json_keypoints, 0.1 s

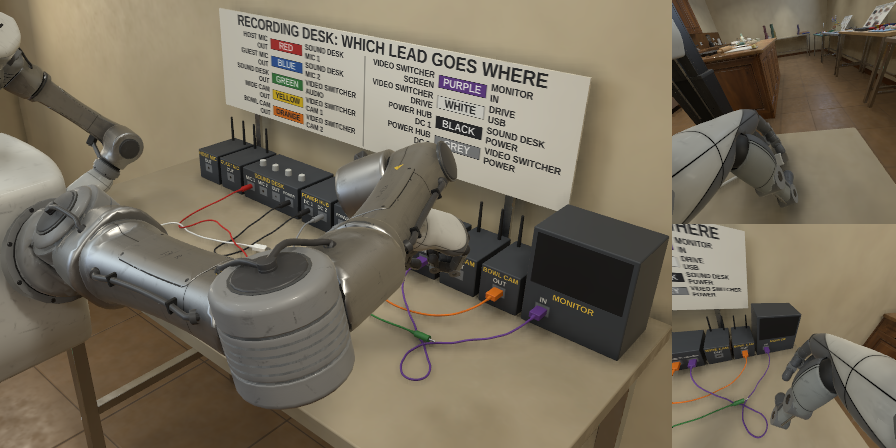R 500 -443 1092, 27 33 -91, 77 -64 0, 10, tips 17 32 122, 18 69 124, 7 47 80, -11 43 71. L 404 536 866, -13 40 -91, 96 30 0, 13, tips 16 -30 123, 18 -72 124, 7 -47 79, -11 -44 71. Base. Camera -238 -936 1609, 65 60 -45, 68 -73 0
{"right": {"points": [467.2, -482.1, 1200.7, 488.2, -433.4, 1092.0, 511.2, -452.6, 1091.9], "thumb": [16.6, 32.1, 122.2], "index": [18.4, 69.0, 123.8], "middle": [7.2, 47.4, 79.7], "ring": [-10.7, 43.4, 71.2]}, "left": {"points": [419.6, 487.6, 974.5, 420.4, 541.1, 865.8, 388.5, 531.2, 865.9], "thumb": [16.2, -29.7, 122.6], "index": [17.8, -71.7, 124.0], "middle": [7.1, -46.8, 79.3], "ring": [-10.7, -43.5, 70.7]}, "base": [0.0, 0.0, 0.000]}

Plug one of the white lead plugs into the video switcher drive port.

{"right": {"points": [467.1, -482.0, 1200.8, 488.2, -433.2, 1092.2, 511.0, -452.4, 1092.1], "thumb": [17.1, 32.0, 122.2], "middle": [7.1, 47.5, 79.8], "ring": [-10.7, 43.3, 71.6]}, "left": {"points": [420.5, 487.5, 979.8, 421.5, 541.1, 871.1, 389.3, 531.2, 871.2], "thumb": [16.0, -29.9, 122.6], "index": [17.9, -71.5, 124.0], "middle": [7.1, -46.9, 80.2], "ring": [-10.7, -43.6, 70.8]}}
